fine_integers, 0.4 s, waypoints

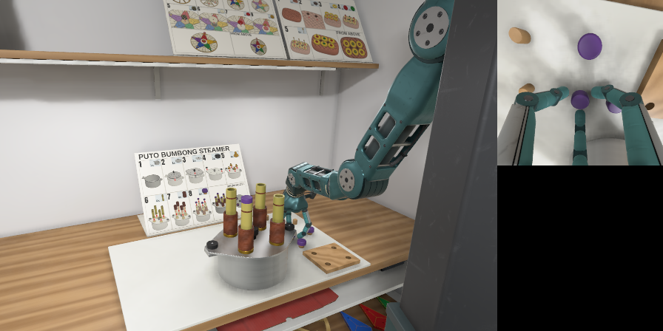R 538 155 33, 0 0 -100, -100 -7 0, 42, tips 0 -29 152, 25 14 152, -26 15 152. Base. Camera -486 351 573, 96 -4 -28, -4 -100 2
53801,15491,3293,-22928,21449,29,4175,0,-2912,15218,2504,1446,15188,-2554,1475,15202,0,0,0

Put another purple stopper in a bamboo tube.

53814,15493,3316,-23077,21265,15,2999,0,-2391,15224,2221,1282,15301,-2262,1306,15316,-19,-1,1
